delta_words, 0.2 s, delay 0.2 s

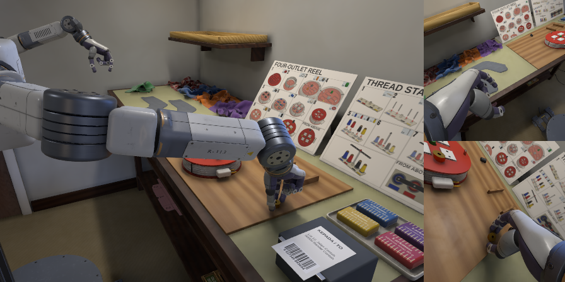R 155 399 568, 0 100 0, 54 0 84, 31, tips 15 24 124, 24 70 126, 6 70 125, -10 40 66, -22 39 60. L -481 195 1263, 10 93 -36, -95 -2 -32, 27, tips 15 -14 124, 21 -77 125, 6 -34 76, -9 -32 67, -20 -34 61. Base. Camera 1225, 0 39 92, 100 0 0

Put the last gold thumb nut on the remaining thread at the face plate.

R right 0 close 10t500504500i500493500m500495500r500500500l500500500 L right 0 close 1t500500500i500500500m500500500r500500501l501500501
